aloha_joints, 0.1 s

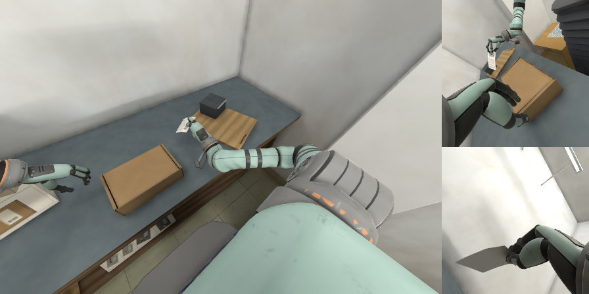R joints 12 54 -40 121 94 68 -105, 493 -267 179, 92 -18 -36, 38 14 91, 0, tips 12 33 104, 21 38 104, 5 45 105. L joints 52 39 -30 89 116 -101 -16, 498 126 151, 0 0 -100, 0 100 0, 25, tips 13 -20 105, 17 -58 105, 4 -58 105. Torso joints 271. Base. Camera 101 -53 592, 43 -45 -79, -66 -75 6
[0.903, 0.689, -0.530, 1.560, 2.032, -1.765, -0.273, 0.31, 0.013, -0.020, 0.105, 0.017, -0.058, 0.105, 0.004, -0.058, 0.105, 0.212, 0.951, -0.703, 2.116, 1.633, 1.193, -1.833, 0.00, 0.012, 0.033, 0.104, 0.021, 0.038, 0.104, 0.005, 0.045, 0.105, 0.271, 0.000, 0.000, 0.000]

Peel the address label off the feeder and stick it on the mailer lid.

[0.903, 0.689, -0.529, 1.560, 2.032, -1.765, -0.273, 0.31, 0.013, -0.020, 0.104, 0.017, -0.058, 0.105, 0.004, -0.059, 0.105, 0.237, 0.761, -0.752, 2.128, 1.576, 1.247, -2.055, 0.00, 0.018, 0.055, 0.094, 0.016, 0.030, 0.100, 0.004, 0.038, 0.102, 0.271, 0.000, 0.000, 0.000]
